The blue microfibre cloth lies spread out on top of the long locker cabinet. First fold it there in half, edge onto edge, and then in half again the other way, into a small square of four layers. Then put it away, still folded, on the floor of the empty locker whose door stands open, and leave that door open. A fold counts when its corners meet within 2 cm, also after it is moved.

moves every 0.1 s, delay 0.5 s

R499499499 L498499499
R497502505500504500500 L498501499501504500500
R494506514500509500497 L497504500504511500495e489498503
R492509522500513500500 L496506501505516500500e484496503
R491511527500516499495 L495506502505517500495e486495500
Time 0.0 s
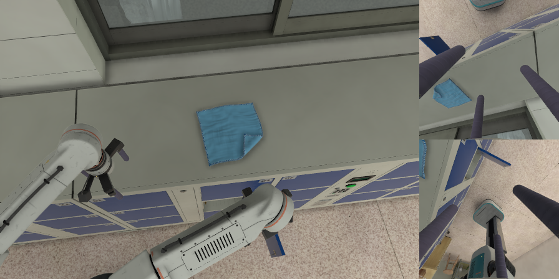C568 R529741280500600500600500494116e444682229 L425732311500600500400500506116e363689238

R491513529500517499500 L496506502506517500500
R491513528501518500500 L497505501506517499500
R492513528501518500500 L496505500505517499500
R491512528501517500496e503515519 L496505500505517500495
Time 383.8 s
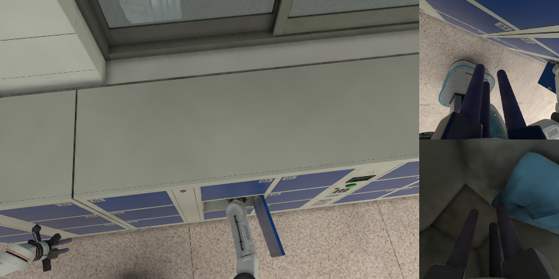C568 R525932369494549587504587451040e532850229 L348853273526594523570466562030e249832224

R497501498500500500481
R496501498
R496501497
R497500498
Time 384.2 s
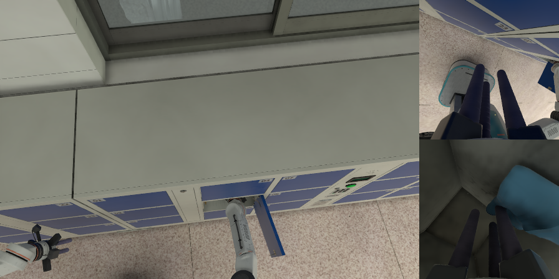C568 R525936370494550586504586450029e531852231 L348853273526594523570466562030e249832224

R499499499
hold
R500498499
R502496500
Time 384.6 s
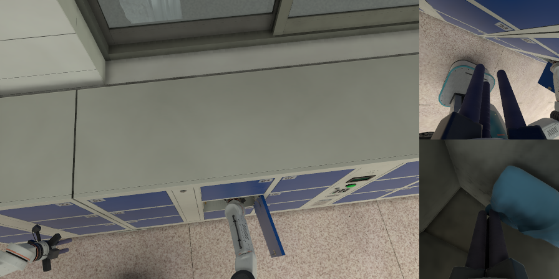C568 R523937369494550586504586450008e531852231 L348853273526594523570466562030e249832224

R503495501
R505494502
R506494502
R507496502
R507497502
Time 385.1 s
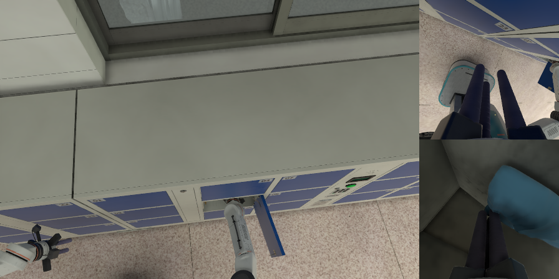C568 R523937369494550586504586450008e531852231 L348853273526594523570466562030e249832224

R504498501
hold
hold
hold
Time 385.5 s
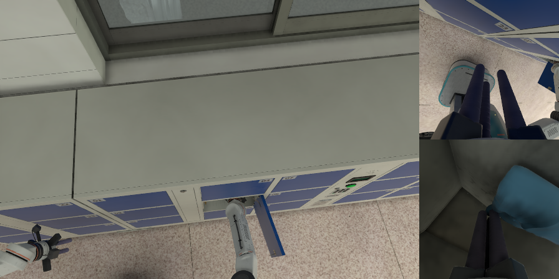C568 R525935370494550586504586450008e532852231 L348853273526594523570466562030e249832224

hold
R499498500
hold
R499498500
hold
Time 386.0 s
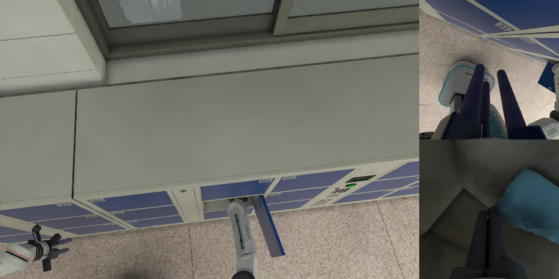C568 R527935370494550586504586450008e532853230 L348853273526594523570466562030e249832224

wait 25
R501499500
R503500500
R504501500
R503502500
R501503499
R500502499500500500511
R501500500
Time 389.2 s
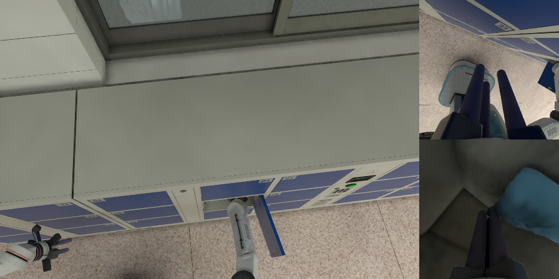C568 R527935371494550586504586450009e532853231 L348853273526594523570466562030e249832224

R503499501500500500522
R504497501
R504495501
R503490500501500500500
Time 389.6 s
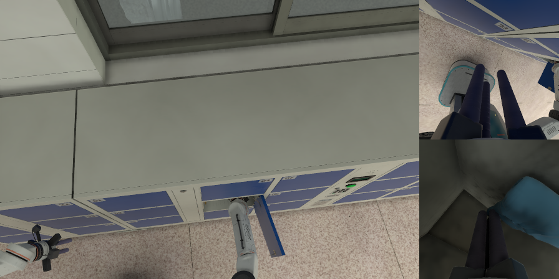C568 R528937371494550586504586450009e532855230 L348853273526594523570466562030e249832224

R501485499502500500500
R498481496503500500500
R494480493503500500503
R492482493504500500500
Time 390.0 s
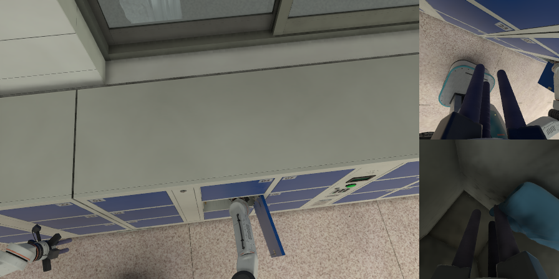C568 R529937371494551586504586450031e532856230 L348853273526594523570466562030e249832224

R491486493504500500500
R495492495
hold
hold
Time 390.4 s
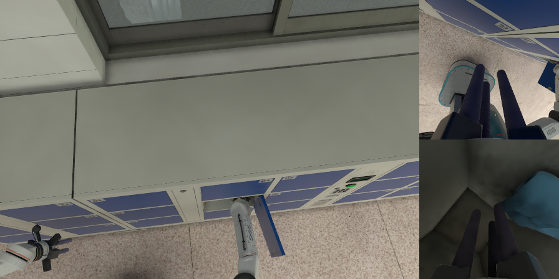C568 R530932371494548587503588452031e533854228 L348853273526594523570466562030e249832224

hold
hold
hold
R496497489502499498500
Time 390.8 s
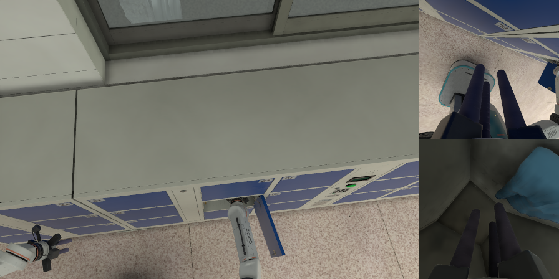C568 R527926368494544590503590456034e535851224 L348853273526594523570466562030e249832224

R493495477503498497503
R491493468504497496500
R489493463505496494504
R488495462506495491500
R488496465507494488503
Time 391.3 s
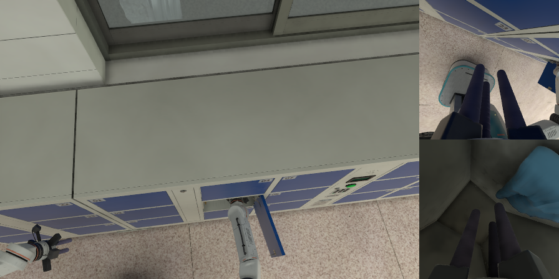C568 R527926368494544590504590456034e535851224 L348853273526594523570466562030e249832224

R489498471507494486500
R489499476507494485500
R490500478508494485500
R491501479508495485505
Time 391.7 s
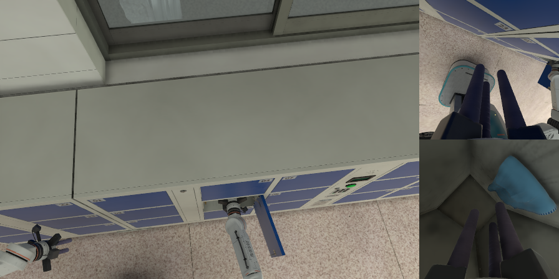C568 R523924353493539592513592463038e540851212 L348853273526594523570466562030e249832224

R490501480507495485500
R489501480507494486503
R489502481507494486500
R489503481507495485504
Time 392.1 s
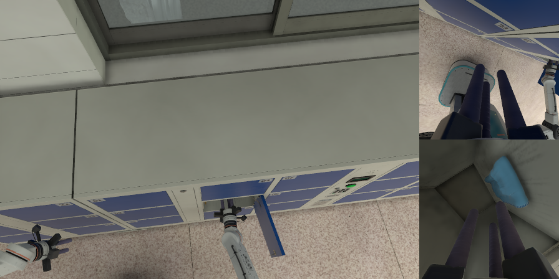C568 R518924341492530595536590475041e544855198 L348853273526594523570466562030e249832224

R488505482508495485500
R487507484508495485504
R485508486507496485500
R485510486507496485504
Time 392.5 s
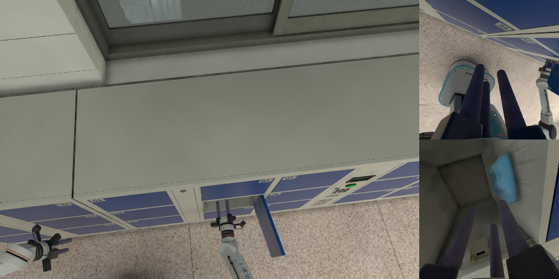C568 R514925332490521597557581488049e545860190 L348853273526594523570466562030e249832224

R485510486507496485500
R485510486507496485503
R486510487507496486500
R488508489506496488500
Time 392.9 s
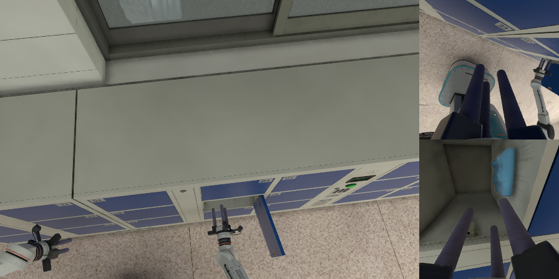C568 R508928324487513598575566501057e545862187 L348853273526594523570466562030e249832224

R493504494503498493500
R498501498
hold
hold
